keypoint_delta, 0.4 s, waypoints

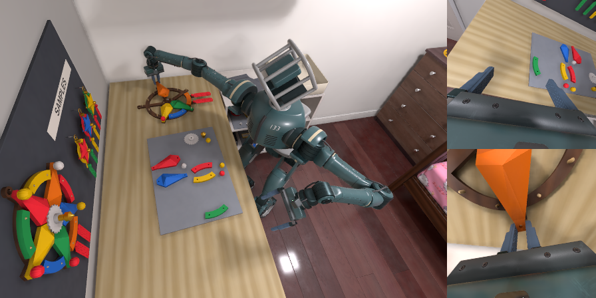R -385 1024 1281, 0 100 1, -84 1 -54, 18. L 218 864 344, -76 64 -10, -24 -13 96, 110. Base. Camera 1077, 4 81 59, 100 -5 0

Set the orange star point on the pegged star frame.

R500501498495500498504500504 L500500500 B500500500
